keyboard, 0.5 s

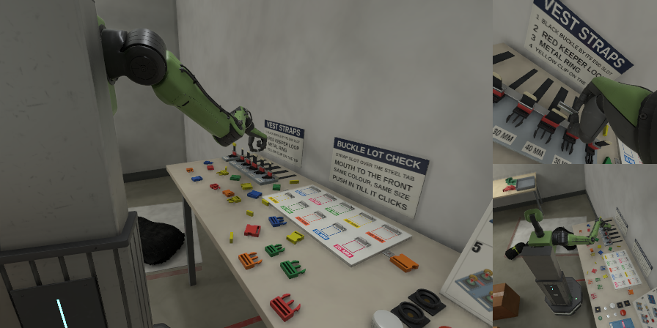R 63 330 1166, 5 100 1, 89 -4 45, 1, tips 17 34 106, 18 56 108, 7 45 62, -10 43 56. Base. Camera 439, 0 32 95, 100 -1 0

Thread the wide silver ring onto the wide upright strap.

> f8 s2 i1 x1
